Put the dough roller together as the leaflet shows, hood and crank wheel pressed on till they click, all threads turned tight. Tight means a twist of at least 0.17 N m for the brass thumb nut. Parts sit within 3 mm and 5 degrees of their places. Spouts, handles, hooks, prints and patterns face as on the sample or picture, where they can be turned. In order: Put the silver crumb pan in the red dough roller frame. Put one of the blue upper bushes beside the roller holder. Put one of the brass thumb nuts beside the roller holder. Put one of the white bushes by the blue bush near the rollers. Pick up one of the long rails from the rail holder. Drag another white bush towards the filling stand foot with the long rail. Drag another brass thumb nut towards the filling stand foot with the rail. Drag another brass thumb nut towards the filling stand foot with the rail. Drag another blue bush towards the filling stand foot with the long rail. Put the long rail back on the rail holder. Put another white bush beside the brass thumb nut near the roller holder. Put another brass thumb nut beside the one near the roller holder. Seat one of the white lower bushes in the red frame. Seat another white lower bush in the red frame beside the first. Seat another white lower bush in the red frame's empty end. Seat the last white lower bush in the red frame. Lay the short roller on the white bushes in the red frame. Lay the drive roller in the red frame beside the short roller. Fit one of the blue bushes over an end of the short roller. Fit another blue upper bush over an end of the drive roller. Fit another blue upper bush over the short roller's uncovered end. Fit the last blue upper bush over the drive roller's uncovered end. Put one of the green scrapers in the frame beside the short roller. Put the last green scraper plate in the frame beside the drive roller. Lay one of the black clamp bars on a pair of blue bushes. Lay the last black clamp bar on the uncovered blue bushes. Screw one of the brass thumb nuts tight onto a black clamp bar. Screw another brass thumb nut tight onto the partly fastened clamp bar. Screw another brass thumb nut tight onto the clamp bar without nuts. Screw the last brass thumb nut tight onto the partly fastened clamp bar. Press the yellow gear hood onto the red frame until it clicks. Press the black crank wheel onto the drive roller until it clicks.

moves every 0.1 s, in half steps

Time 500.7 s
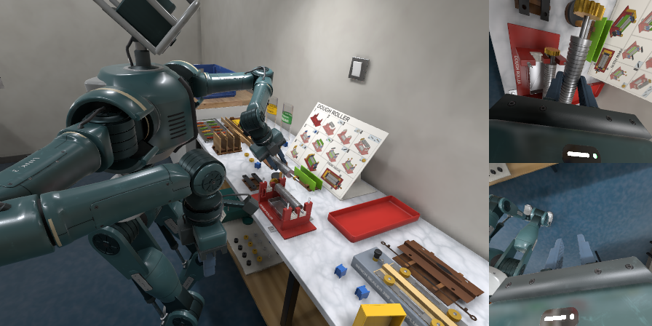C528 R484609340500600500542500409027e421554298 L535612450552582524575443533029e519550509

L497522395508502479500e520492351
Re500502500 L499538426506502483500e506492389
L499542463e499502434
L500532488
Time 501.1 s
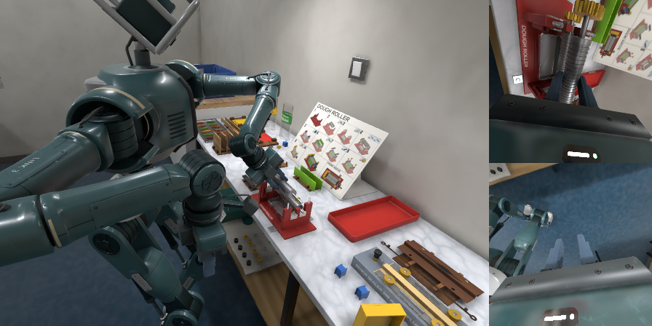C528 R484609340500600500542500409027e421555298 L535619434562574528567432530029e521550485

L500516498500500500500
hold
hold
hold
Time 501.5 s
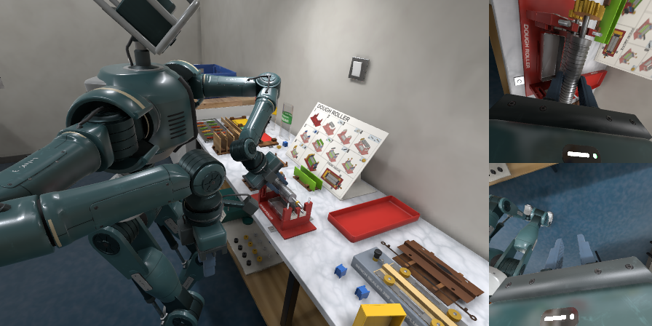C528 R484609340500600500542500409027e421555298 L535622433562574527567432530029e521551484

L498498502
hold
hold
hold
L502510500
